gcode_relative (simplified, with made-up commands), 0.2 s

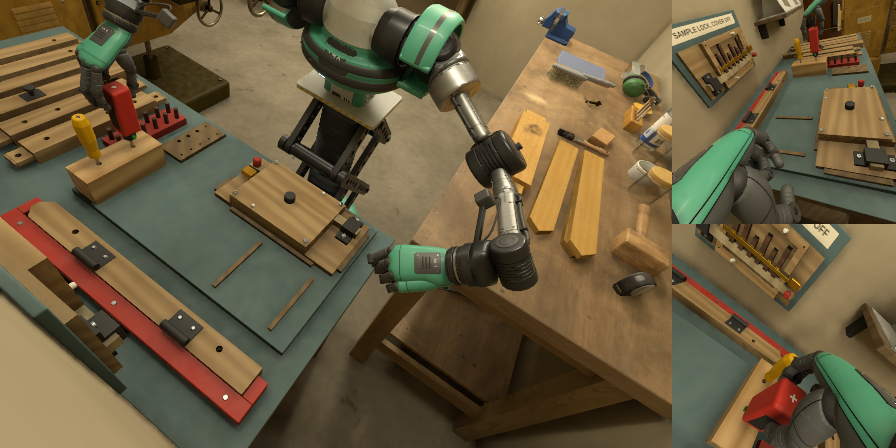R 554 -253 1020, 0 2 -100, 100 1 0, 47, tips 15 16 124, 23 79 125, 7 78 125, -10 40 66, -22 39 60. L 504 403 989, -28 -23 -93, -57 82 -3, 12, tips 18 -28 107, 18 -66 108, 7 -44 74, -10 -40 66, -21 -39 59. Base. Camera 907 410 1515, -61 -20 -77, -54 82 21

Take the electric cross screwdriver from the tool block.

T1 G91 G1 X0.0 Y0.0 Z0.0 A0.0 B0.0 C0.0 S39.1
T1 M100 (thumb) 0.1 2.3 0.0
T1 M100 (index) 0.0 -3.4 0.0
T1 M100 (middle) 0.0 -3.4 0.0
T2 G91 G1 X0.0 Y0.0 Z0.0 A0.0 B0.0 C0.0 S12.1
